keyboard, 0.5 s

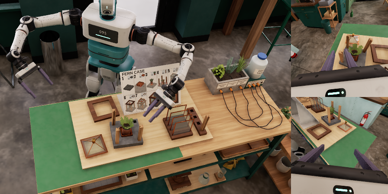R -486 1400 1233, 67 62 -42, -53 0 -85, 128. L 160 1356 1037, -60 61 -52, -65 0 76, 39. Base. Camera 1600, 8 75 66, 99 -11 0

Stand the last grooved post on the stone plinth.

L> d110 r15 w39 i1 q20
